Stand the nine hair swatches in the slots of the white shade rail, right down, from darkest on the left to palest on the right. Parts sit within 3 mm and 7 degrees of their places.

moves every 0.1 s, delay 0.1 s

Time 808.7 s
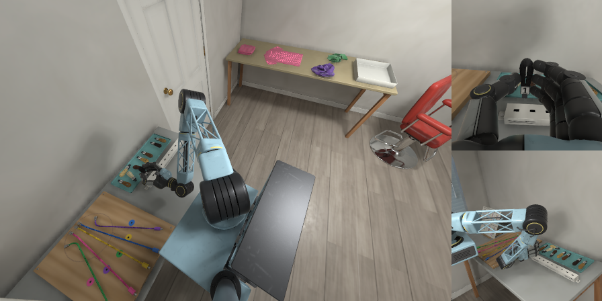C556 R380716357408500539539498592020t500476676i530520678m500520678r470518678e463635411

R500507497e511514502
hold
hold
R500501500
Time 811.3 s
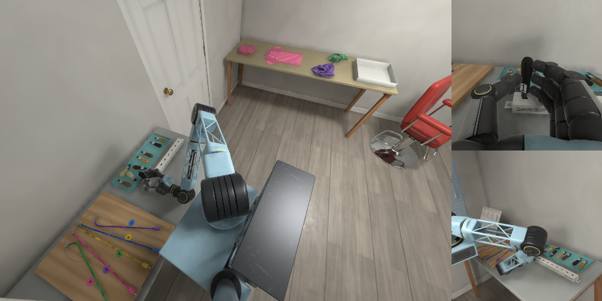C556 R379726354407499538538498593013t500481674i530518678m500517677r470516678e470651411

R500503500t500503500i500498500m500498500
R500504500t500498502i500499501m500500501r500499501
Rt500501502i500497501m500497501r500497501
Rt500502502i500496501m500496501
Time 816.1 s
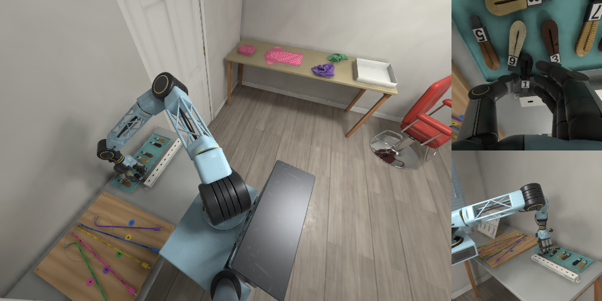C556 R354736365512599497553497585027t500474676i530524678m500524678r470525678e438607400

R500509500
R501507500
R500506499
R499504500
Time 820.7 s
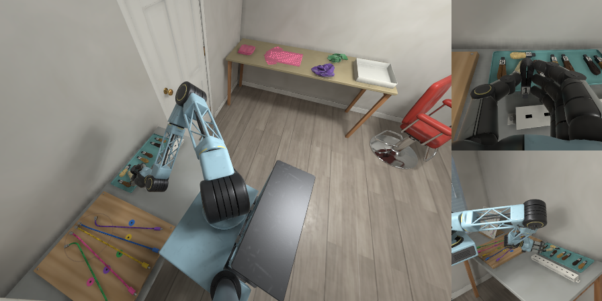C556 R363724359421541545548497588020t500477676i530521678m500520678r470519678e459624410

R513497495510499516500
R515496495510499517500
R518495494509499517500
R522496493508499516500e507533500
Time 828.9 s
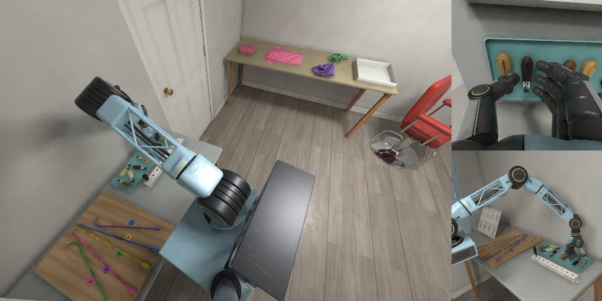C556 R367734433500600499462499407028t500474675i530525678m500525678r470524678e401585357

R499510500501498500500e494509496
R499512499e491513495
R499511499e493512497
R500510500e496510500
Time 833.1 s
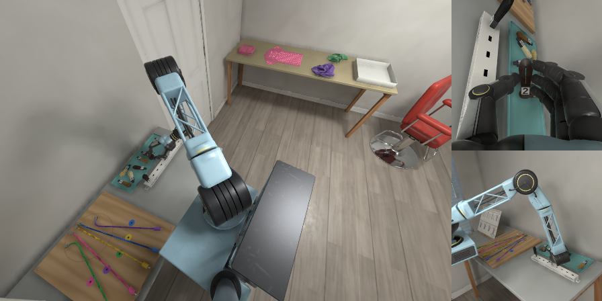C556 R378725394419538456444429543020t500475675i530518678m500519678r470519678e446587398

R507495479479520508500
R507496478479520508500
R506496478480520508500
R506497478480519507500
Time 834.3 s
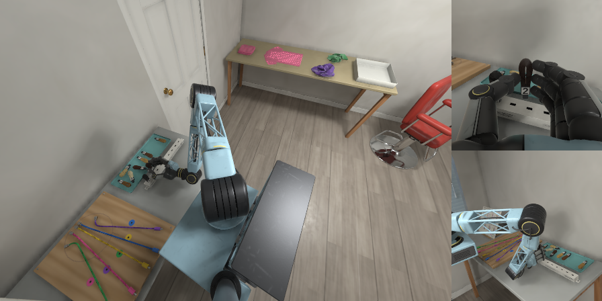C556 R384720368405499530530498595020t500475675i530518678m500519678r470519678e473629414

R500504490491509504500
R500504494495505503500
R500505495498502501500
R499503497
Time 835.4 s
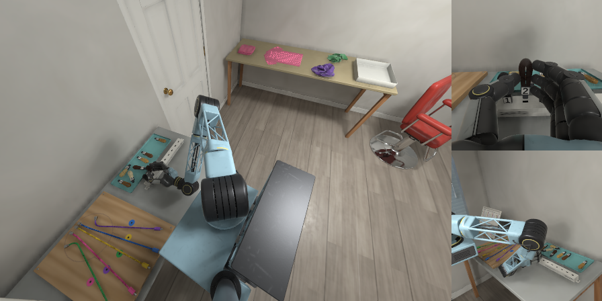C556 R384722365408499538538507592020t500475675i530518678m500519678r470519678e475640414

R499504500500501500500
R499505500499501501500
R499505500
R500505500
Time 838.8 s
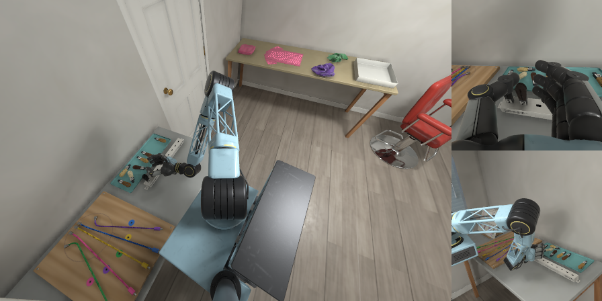C556 R382713370404526512515514598028t500473676i530524678m500524678r470524678e491601414

R479498509499494482500e468437480
R480500509500496481500
R480501508500496480500
R480503507500497480500
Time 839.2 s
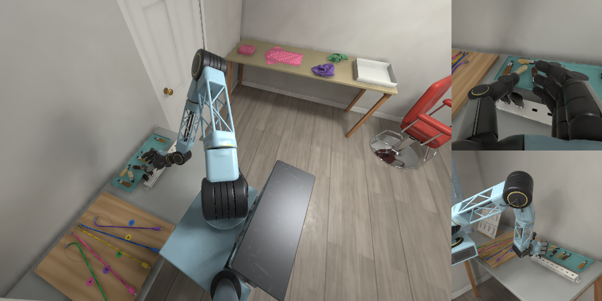C556 R374713374414550504511511599028t500473676i530524678m500524678r470524678e477577405

R481504506500498480500
R482505506501498480500
R482506506501498480500
R481507506500499480500
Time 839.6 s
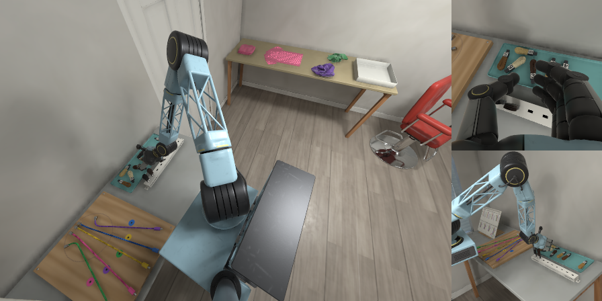C556 R367716376428569502511508599028t500473676i530524678m500524678r470524678e460562392

R481508506500500480500
R482509505500500481500
R483509504500500481500
R484510505501500482500
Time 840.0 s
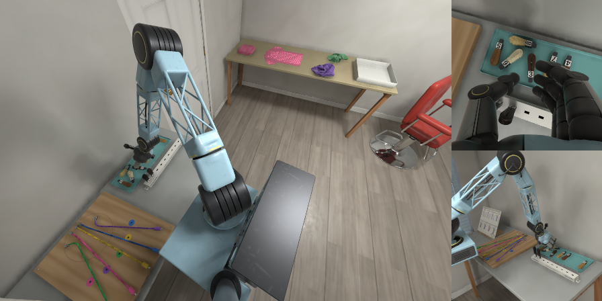C556 R359720379452588501512505599028t500473676i530524678m500524678r470524678e442555378

R483511505501500482500
R483514505500500481500
R483516505500500480500e452515467
R484517505500501481500
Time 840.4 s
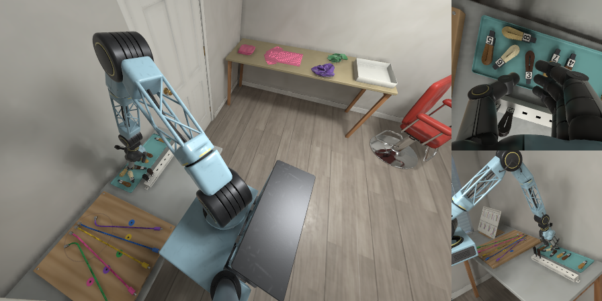C556 R352726381477597500513503599028t500473676i530524678m500524678r470524678e423558364

R485516505501501483500
R488516504501500486500
R491515503501500489500
R495513503500500493500
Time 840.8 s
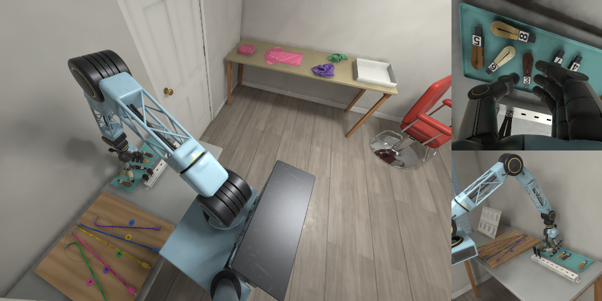C556 R348731382496600500514500599028t500473676i530524678m500524678r470524678e409567357

R498510501
R500507501
hold
hold
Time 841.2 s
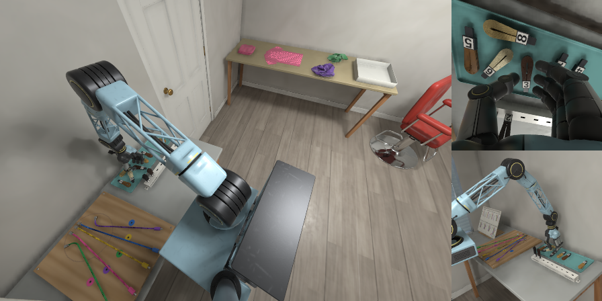C556 R347735383500600500514500599028t500473676i530524678m500524678r470524678e407571356

hold
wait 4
R500503500
R500507500
R500510500
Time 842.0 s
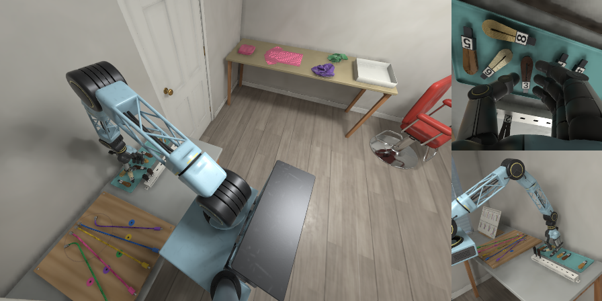C556 R347736383500600500514500599028t500473676i530524678m500524678r470524678e407572357

R501511500
R501510500
R500509500
R500506500
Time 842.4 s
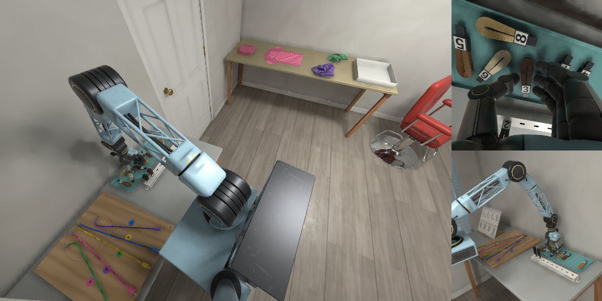C556 R347741383500600500514500599027t500473675i530524678m500524678r470524678e405575357

R500504500
Rt500502500i500497500m500497500r500497500
Rt500504500i500496500m500495500r500496500
hold
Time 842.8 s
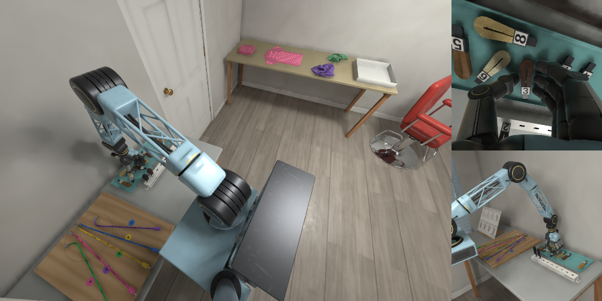C556 R347741383500600500514500599027t500473676i530523678m500524678r470523678e405575357

Ri500495500m500495500r500495500
Rt500505500i500496500m500494500r500496500
Ri500495500r500496500
Rt500501500i500495500m500493500r500495500
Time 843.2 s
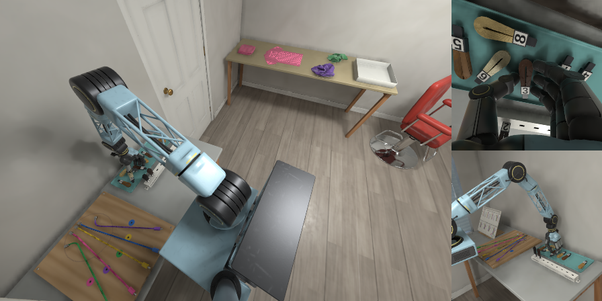C556 R347740383500600500514500599026t500474676i530518678m500523679r470519678e405575357

Ri500501500m500493499r500501500
Ri500501500m500492499r500501500
Rm500492499
hold
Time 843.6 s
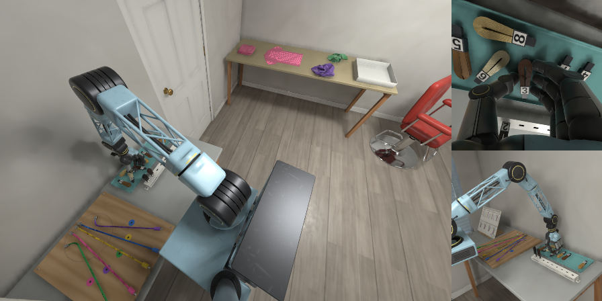C556 R347740383500600501514499599025t500473677i530519678m500521679r470519678e405575357

R500505499500499500500m500492499
Rm500492499
Rm500492499
Rt500503499i500498500m500497499r500499500
R500505498t500506498i500497499m500496498r500497499
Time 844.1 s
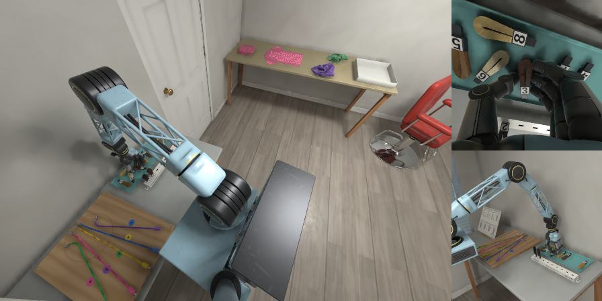C556 R347740383500600501513499599022t500473676i530518678m500519679r470519678e405575357

Rt500508498i500496499m500495498r500496499
Rr500497499
hold
hold
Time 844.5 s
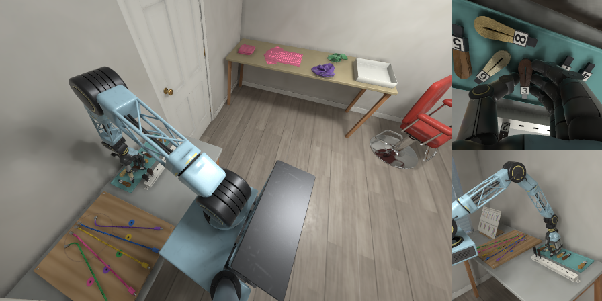C556 R347741383500600501513499599021t500474676i530518678m500518678r470518678e405575357

R501499500
R502493500501500502500
R504488500501501506500
R508484500502501509500
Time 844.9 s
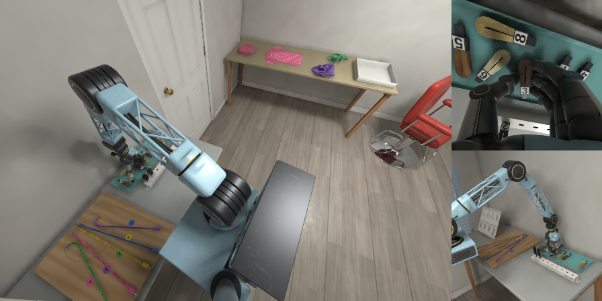C556 R348737383494600502514499599020t500475676i530517678m500518679r470518678e407571358

R512483501502501513500
R514482500503502516500
R517482501503503518500
R517483500503502519500
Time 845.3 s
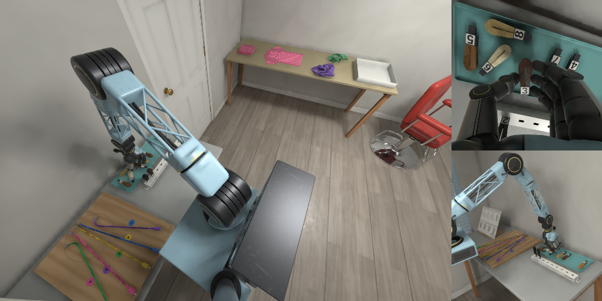C556 R354730383471596507517498598020t500475676i530517678m500518679r470518678e418560361

R518485500502502519500
R518486500502502518500
R518487500502503518500e533497526
R517488498503503519500
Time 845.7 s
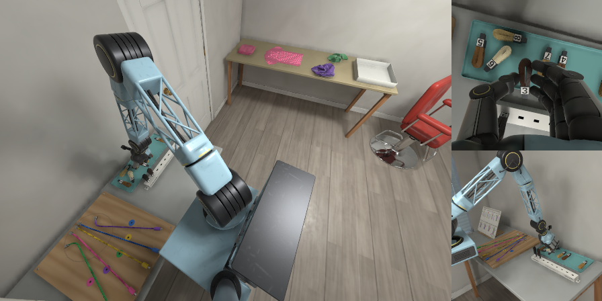C556 R361723383448584512521499598020t500475676i530517678m500518679r470518678e432555371

R518490498503503519500
R519491499503503519500
R519492499502503519500
R518492497503503519500
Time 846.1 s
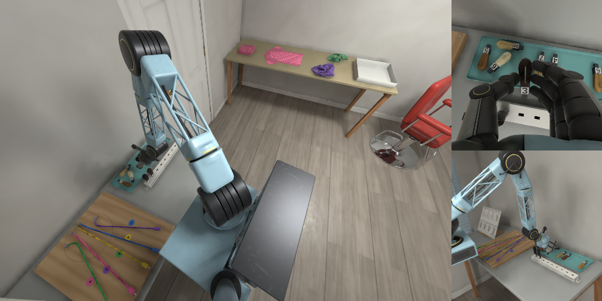C556 R368719383428567518526501597020t500475676i530517678m500518679r470518678e443559382

R519493497503503519500
R519494497503503519500
R519496497504504519500
R519497496504504518500
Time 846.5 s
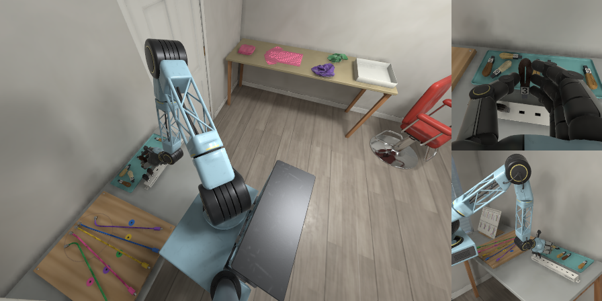C556 R375716382416548524529503596020t500475676i530517678m500518679r470518678e451572394

R519499495504504518500
R520501495505505519500
R520504494505505519500
R518507493505505518500
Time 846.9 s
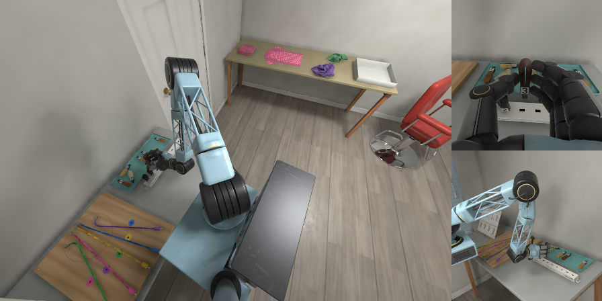C556 R384715379408521533535506593020t500475676i530517678m500518679r470518678e457594406

R515510492505504517500
R512513492505504515500
R508515493504503511500
R505515494503502508500e510545506
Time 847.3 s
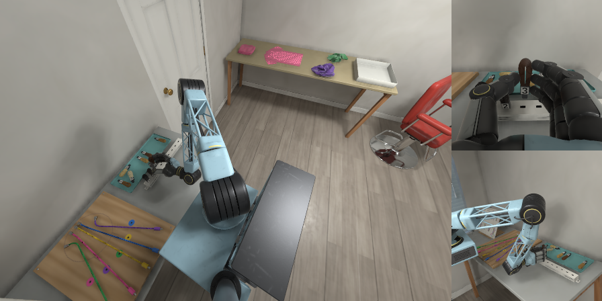C556 R388719376408502539539507592020t500475676i530517678m500518679r470518678e460618411

R502513496e515533506
R501510497e514521504
Re507508502
hold
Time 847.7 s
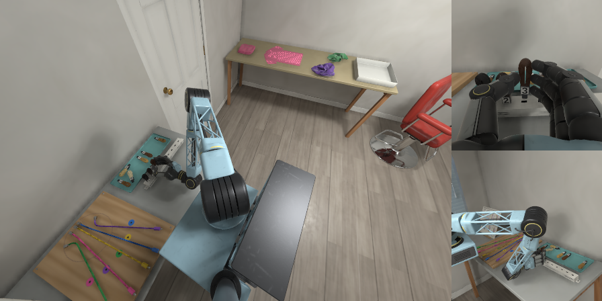C556 R389722376408499540539507592020t500475676i530517678m500518679r470518678e465627412

hold
hold
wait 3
R500502500
R499504500500499501500e507506502
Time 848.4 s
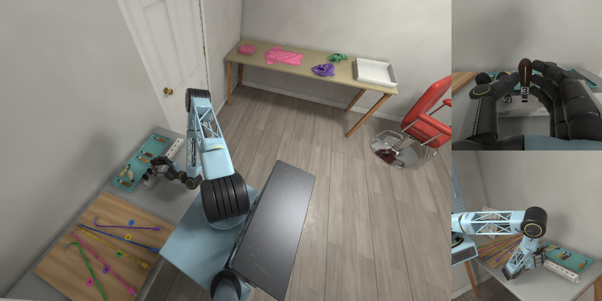C556 R389722375408499539539507592020t500475676i530517678m500518679r470518678e465628412

R499505500500498501500e509507502
R500505500e510508502
R500505500e510508502
R500504500e510507502
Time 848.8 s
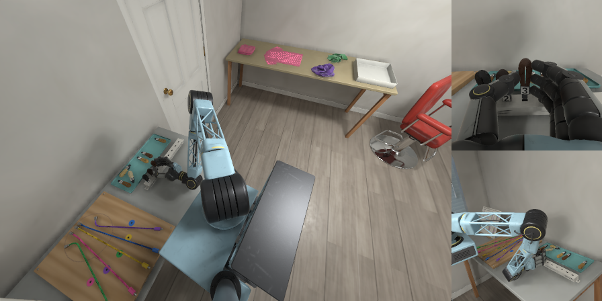C556 R388725375407498538538507592020t500475676i530517678m500518679r470518678e469632414

R500503500501499500500e508506501
R500502500e502503500
R500503499e499502500
R500504499
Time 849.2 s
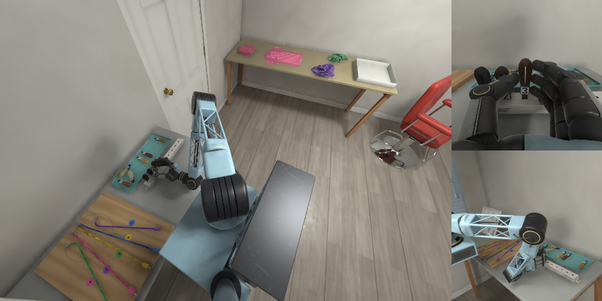C556 R388726375407498537537507593020t500475676i530517678m500518679r470518678e471633414

R500504500
R500505500
R500505499501500499500
R500505499
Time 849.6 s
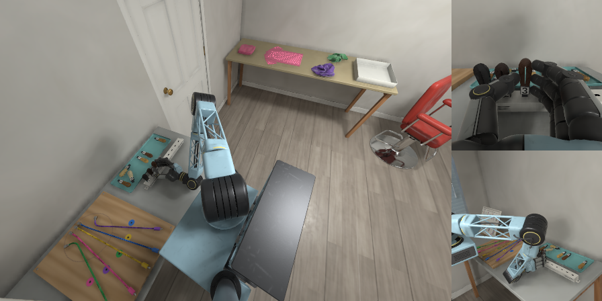C556 R388728375407498537537506593020t500475676i530517678m500518679r470518678e471635414

R500504499
R500504500501500500500
hold
hold
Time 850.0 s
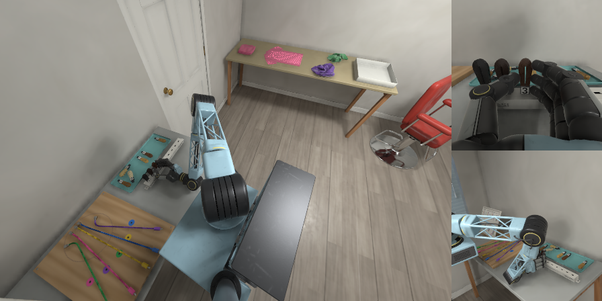C556 R388729375407497537537505593020t500475676i530517678m500518679r470518678e470636413

R500500500
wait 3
Rt500506498i500496498m500497499r500497499
hold
Rt500503499i500498499m500498500r500498499
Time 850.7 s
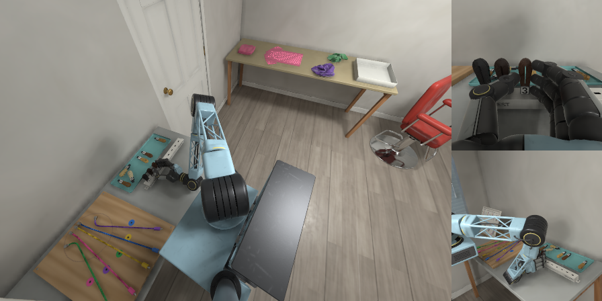C556 R388729375407498537537505593020t500475676i530517678m500518678r470518678e470636413

Rt500501500i500500501m500499500r500499500
Rt500499500i500501501m500501500r500501500
Ri500501500
Rt500499500i500501500m500501500r500502500
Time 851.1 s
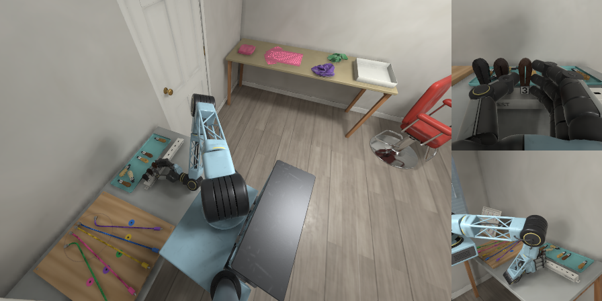C556 R388729375407498537537505593023t500473676i530518678m500519679r470519678e470636413

Rt500499500i500502500m500502500r500502500
Rt500496500i500504500m500504500r500504500
hold
hold
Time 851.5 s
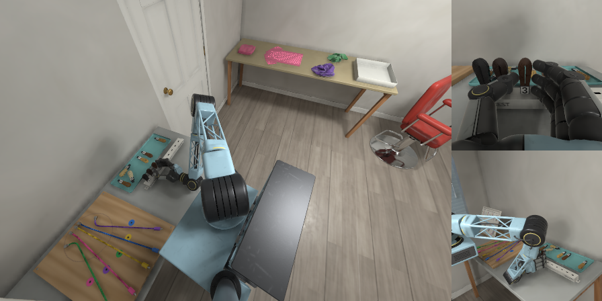C556 R388729375407498537537505593028t500471676i530522678m500522679r470522678e470636413

hold
R500499500t500498500
R502499500
R504499500t500498500
